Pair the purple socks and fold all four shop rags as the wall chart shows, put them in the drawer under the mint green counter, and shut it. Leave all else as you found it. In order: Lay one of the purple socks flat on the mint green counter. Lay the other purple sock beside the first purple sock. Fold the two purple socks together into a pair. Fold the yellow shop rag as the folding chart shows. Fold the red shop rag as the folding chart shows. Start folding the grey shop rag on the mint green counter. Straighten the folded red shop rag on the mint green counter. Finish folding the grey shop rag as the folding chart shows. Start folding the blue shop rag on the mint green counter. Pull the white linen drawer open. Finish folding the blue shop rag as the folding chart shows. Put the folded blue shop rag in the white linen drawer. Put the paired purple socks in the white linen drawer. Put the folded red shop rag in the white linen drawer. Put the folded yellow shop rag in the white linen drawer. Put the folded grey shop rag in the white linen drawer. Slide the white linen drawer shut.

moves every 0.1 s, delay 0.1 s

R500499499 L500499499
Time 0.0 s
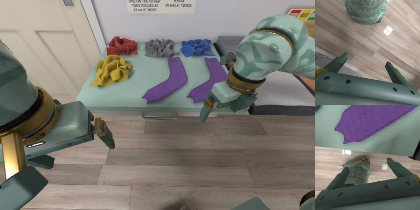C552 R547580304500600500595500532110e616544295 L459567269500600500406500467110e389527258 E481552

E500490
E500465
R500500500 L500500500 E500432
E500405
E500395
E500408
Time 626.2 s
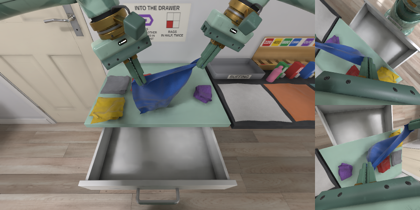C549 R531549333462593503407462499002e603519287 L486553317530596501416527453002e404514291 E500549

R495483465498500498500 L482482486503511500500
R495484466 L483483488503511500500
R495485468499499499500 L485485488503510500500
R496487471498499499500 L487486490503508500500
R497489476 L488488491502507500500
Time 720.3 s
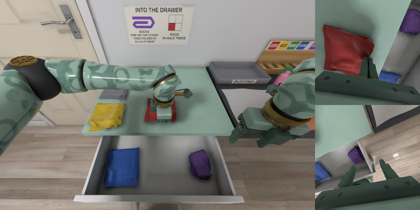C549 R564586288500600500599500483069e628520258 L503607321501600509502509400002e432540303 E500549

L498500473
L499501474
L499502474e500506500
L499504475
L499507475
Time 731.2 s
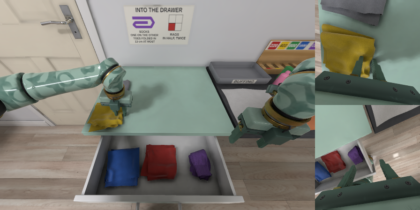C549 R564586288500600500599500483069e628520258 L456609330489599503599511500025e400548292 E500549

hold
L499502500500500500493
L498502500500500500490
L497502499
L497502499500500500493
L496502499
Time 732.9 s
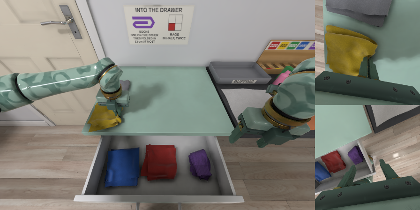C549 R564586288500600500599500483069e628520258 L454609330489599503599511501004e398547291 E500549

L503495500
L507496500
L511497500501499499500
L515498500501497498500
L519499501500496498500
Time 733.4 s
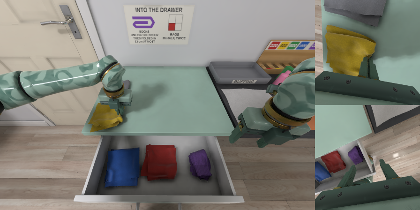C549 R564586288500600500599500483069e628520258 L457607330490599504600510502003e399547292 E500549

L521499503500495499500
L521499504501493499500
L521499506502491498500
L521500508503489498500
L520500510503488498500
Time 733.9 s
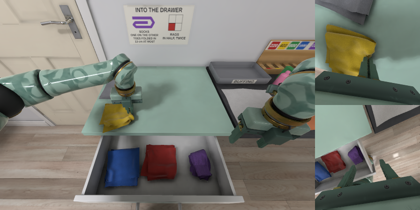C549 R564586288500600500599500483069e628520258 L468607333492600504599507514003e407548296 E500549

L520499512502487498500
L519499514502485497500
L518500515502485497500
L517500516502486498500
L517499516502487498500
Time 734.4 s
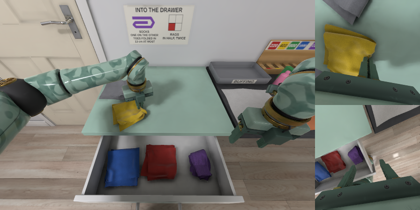C549 R564586288500600500599500483069e628520258 L478607340495600506592502539003e417551299 E500549

L517499517502489498500
L516499517502491498500
L516499517503494498500
L517499516503497498500
L518499514503499498500
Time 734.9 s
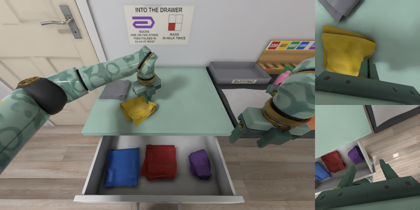C549 R564586288500600500599500483069e628520258 L486607349497600509585498553003e429551301 E500549

L519499512503501499500
L519499509503504499500
L520499505503508499500
L521499503502513500500
L521500501502516501500
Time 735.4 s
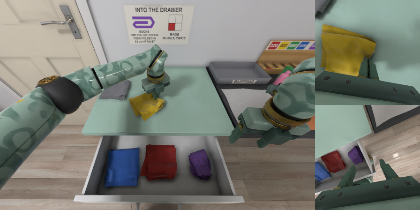C549 R564586288500600500599500483069e628520258 L496607354499599513588495547003e439551302 E500549

L521500498501518502500
L519500494501519502500
L518499491501519502500e511501499
L515499488500519503500
L514499487500519503500
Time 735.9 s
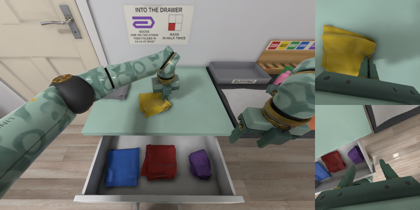C549 R564586288500600500599500483069e628520258 L506607352500599514599498515003e448550301 E500549

L512499487500518502500
L511499486500518502500
L510499486499517502500
L507500489499513502500
L504500492499509501500
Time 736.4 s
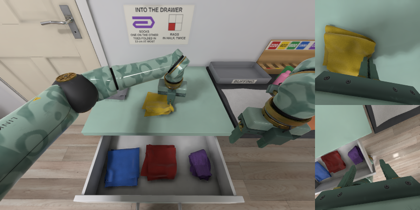C549 R564586288500600500599500483069e628520257 L512607345500599513599503483003e450549301 E500549

L502499496
hold
hold
hold
L501500496500504500500
L502500492500508501500
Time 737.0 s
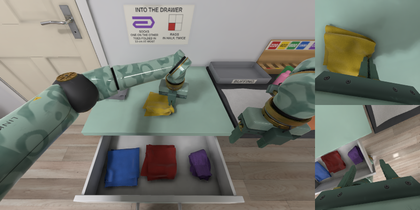C549 R564586288500600500599500483069e628520257 L513607344500599512597503477003e451548301 E500549

L503500487499513502500
L504499484499517502500
L504499483499519502500
L503499483499519502500
L501500484500517502500
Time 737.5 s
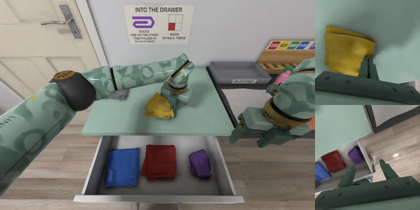C549 R564586288500600500599500483069e628520257 L515607337500599511588505452003e449548301 E500549

L500500485500516502500
L499499487500515501500
L498499487500515501500
L497500487500515502500
L497500487500515502500
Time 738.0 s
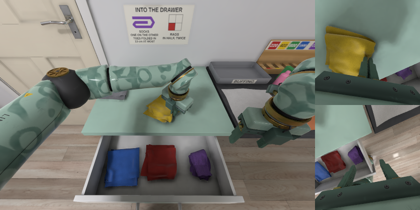C549 R564586288500600500599500483069e628520257 L515607330500599511570508429003e446546302 E500549

L497499488499515502500
L497499488499515501500
L496499488499514501500e493501501
L494500488499514501500
L493500488499514502500
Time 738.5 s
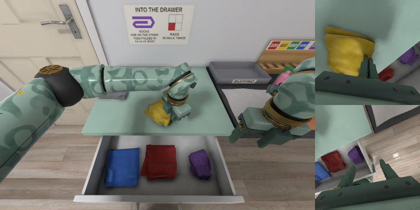C549 R564586288500600500599500483069e628520257 L513607323500599510549509413003e443545302 E500549

L493500487499514502500
L493499486499515502500
L492500487500515501500
L491500486500514501500
L490500485500513501500
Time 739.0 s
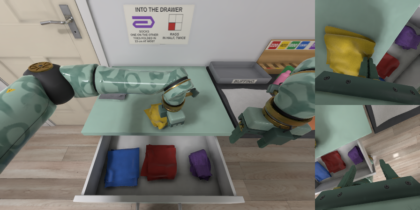C549 R564586288500600500599500483069e628520257 L510607317500600509524509403003e439543303 E500549

L491500484500512501500
L492500484500511501500
L493500484500509501500
L494501484499507501500
L494503482499504501500
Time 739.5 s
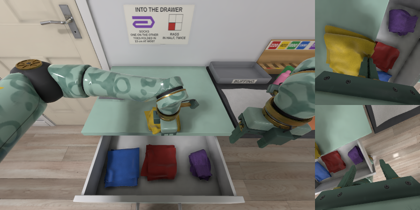C549 R564586288500600500599500483069e628520257 L506607309501600509504509401003e434542303 E500549

L495504479500502501500
L496506477500501500500
L497508477500501500500
L497511477
L498512477
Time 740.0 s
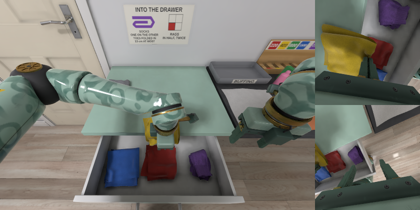C549 R564586288500600500599500483069e628520257 L503610298500600509501509400003e432543302 E500549

L499513478
L500514479
L500514481e505515498
L500512483499500500500
L500511484498500500500
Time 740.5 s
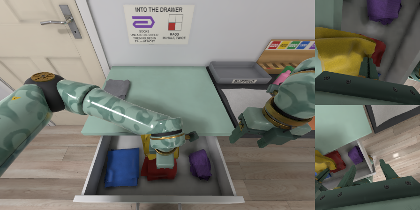C549 R564586288500600500599500483069e628520257 L503618287500600509501509400003e434549302 E500549

L500511486498500500500
L500511488498500500500
L500510489498500500500
L500509490498500500500
L499509492
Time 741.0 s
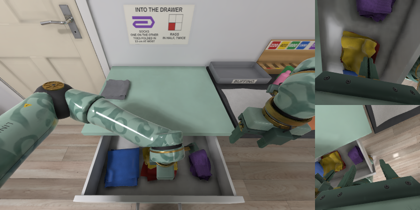C549 R564586288500600500599500483069e628520257 L503623281500600505501505400003e436555301 E500549

L499509493498500500500
L500509493
L500508495498500500500
L500507495
L500507496499500500500
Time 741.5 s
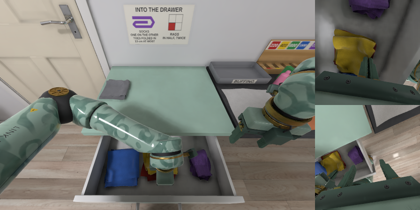C549 R564586288500600500599500483069e628520257 L503628278500600502501502400003e436559300 E500549

L500507496499500500500
L500506497498500500500
L500504498
hold
hold
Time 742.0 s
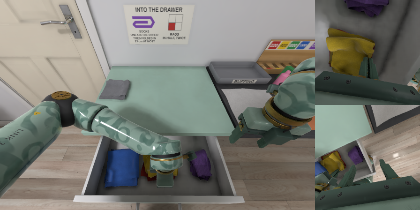C549 R564586288500600500599500483069e628520257 L503631276500600500501500400003e436561299 E500549

hold
L500503499
L500505499500500500506
L500504500
L500501500
hold
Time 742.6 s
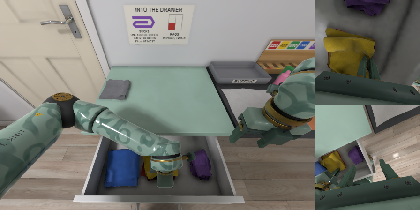C549 R564586288500600500599500483069e628520257 L503633276500600500501500400009e436562299 E500549

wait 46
L500499500500500500507
hold
hold
hold
L500500499500500500508
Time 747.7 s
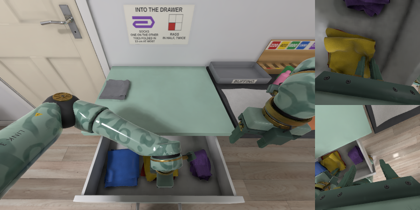C549 R564586288500600500599500483069e628520257 L503633276500600500501500400016e436562299 E500549

hold
hold
L499497499
L499494499
L500490499
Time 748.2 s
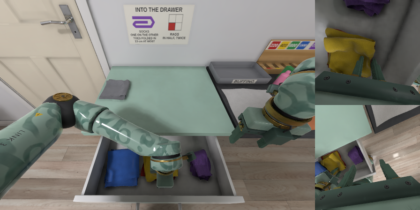C549 R564586288500600500599500483069e628520257 L503632276500600500501500400024e436562299 E500549

L500487498500500500503
L499483498
L498479499
L498474499
L497472499
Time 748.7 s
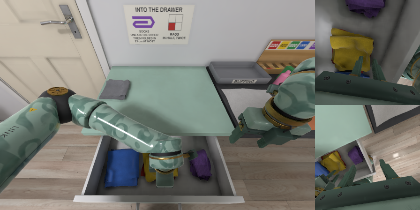C549 R564586288500600500599500483069e628520257 L503625276501600500501500400027e436558300 E500549

L497476499
L498483499
L499491499
hold
hold
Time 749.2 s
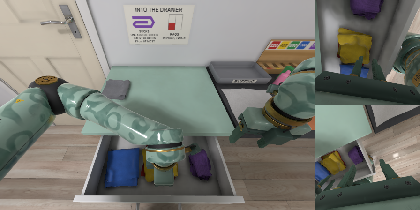C549 R564586288500600500599500483069e628520257 L502615275500600500501500400027e435551302 E500549

hold
L499492500500499500500
L498484502500497500500
L495475504501494500500
L493469505501492500500
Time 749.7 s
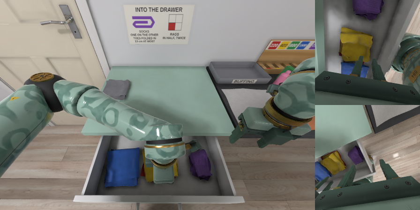C549 R564586288500600500599500483069e628520257 L501610276500600500504500400027e434549302 E500549

L492469506500490501500e489486501
L491474508499489501500
L490481510500489500500
L489486513501489500500
L488490516501488501500
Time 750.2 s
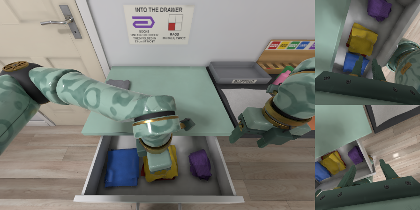C549 R564586288500600500599500483069e628520257 L497597281501600500522500403027e428543302 E500549

L486491520500487501500
L485492523501485501500
L483492526502484501500
L483493528502484501500
L482494530502484500500
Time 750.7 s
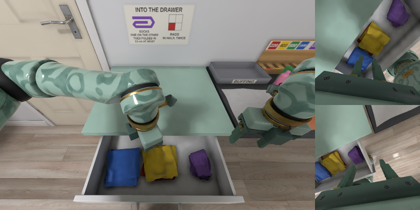C549 R564586288500600500599500483069e628520257 L489593292499600502547502412027e419539300 E500549

L482495532502483500500
L482495533502483501500
L482496534502484501500
L482498534503484500500
L482499536503483500500
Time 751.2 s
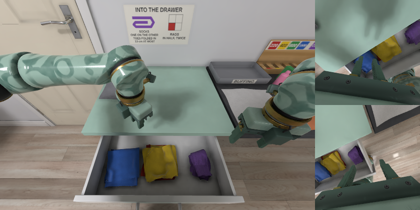C549 R564586288500600500599500483069e628520257 L479591310497600504570505429027e410537298 E500549

L482500539503483500500
L482500544503482501500
L482501548503481500500
L482501550504481500500
L482502550504482500500
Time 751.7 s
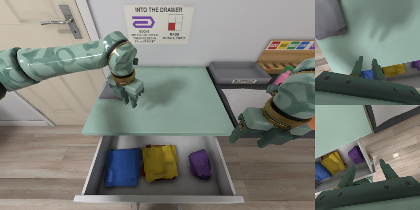C549 R564586288500600500599500483069e628520257 L469592332495600507590508456027e407537296 E500549

L483502549504483500500
L484502547504484500500e513506505
L486503541504487500500
L488503535504489500500
L490504530503491500500
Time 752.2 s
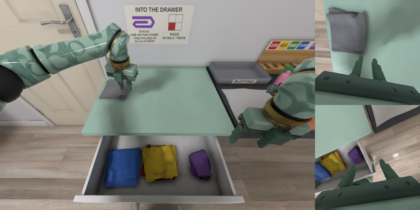C549 R564586288500600500599500483069e628520257 L460593355492599511598510483027e412538298 E500549

L492506526503493500500
L493509524503494500500
L493511523502494500500
L494511520502495500500
L495510517502496500500
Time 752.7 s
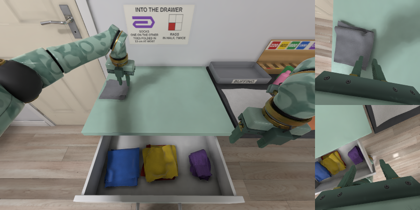C549 R564586288500600500599500483069e628520257 L455598369490599512599510497027e420541301 E500549

L497508512502497500500
L499506508501498500500
L500502504
L500500501
hold
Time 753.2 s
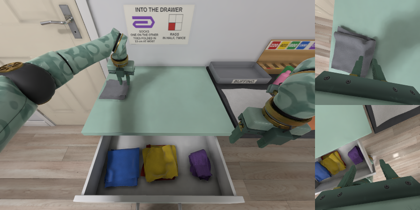C549 R564586288500600500599500483069e628520257 L454601373490599513599510501027e426543302 E500549

hold
L500502500
L501505500
L501508499
L501510499
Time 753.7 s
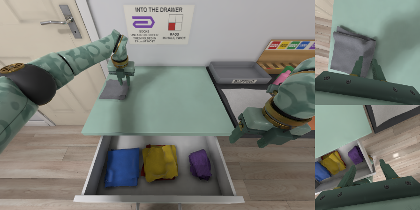C549 R564586288500600500599500483069e628520257 L454602374489598514599510501027e426543302 E500549

L501511499
L501510500
L501509500
L500507500500500500497
L500505499
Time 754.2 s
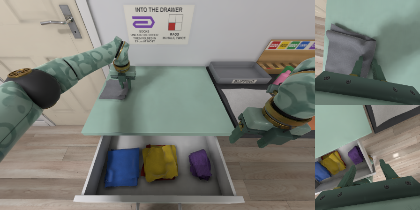C549 R564586288500600500599500483069e628520257 L454608373489598514599511501027e427546302 E500549

L500503499
L500502499
hold
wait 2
L500501500500500500503
hold
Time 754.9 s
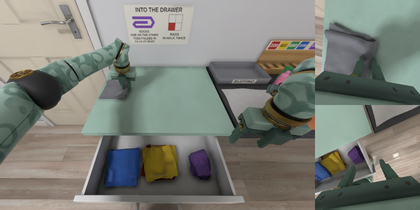C549 R564586288500600500599500483069e628520258 L454609374489598514599511501025e428547302 E500549

L500501500500500500497
hold
hold
L500502499
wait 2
L499502500500500499495
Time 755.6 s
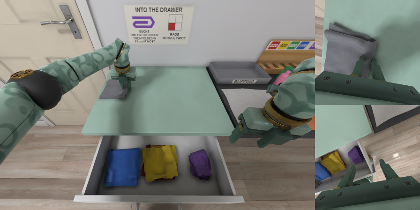C549 R564586288500600500599500483069e628520258 L454609374489598514599511501024e428547302 E500549

L499502500500500499490
L498502499
L497502499500500500495
L496502499
L495503500500500500496
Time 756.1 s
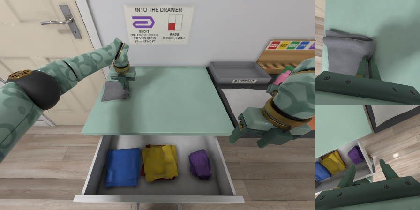C549 R564586288500600500599500483069e628520258 L454609374490598514599510501010e427547302 E500549

L495503500
L495504499
L495503499
hold
hold
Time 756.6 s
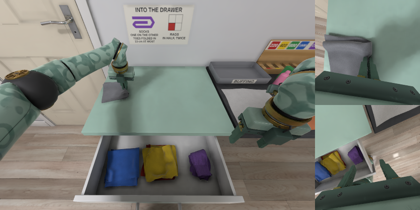C549 R564586288500600500599500483069e628520258 L452609374490598514599510501004e425547301 E500549

hold
L498503500
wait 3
L499501500
L500499500
L501497499500501500500
L502495499500502501500
L504496498500505501500
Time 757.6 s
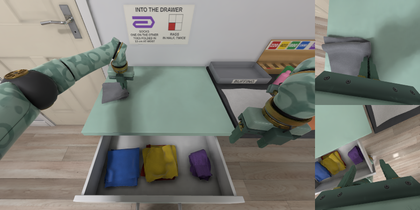C549 R564586288500600500599500483069e628520257 L452608373490598514599510500003e425547301 E500549

L508498497499508501500
L510499496499511501500
L512499495499513502500
L513499493499513502500
L514499492499512501500
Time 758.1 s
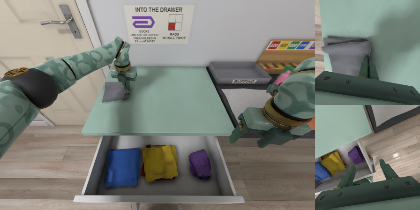C549 R564586288500600500599500483069e628520257 L456607372489598514598513485003e426546302 E500549

L513499491499512500500
L512499490499513500500
L511499489498514501500
L511499488498514501500
L512500486498515501500
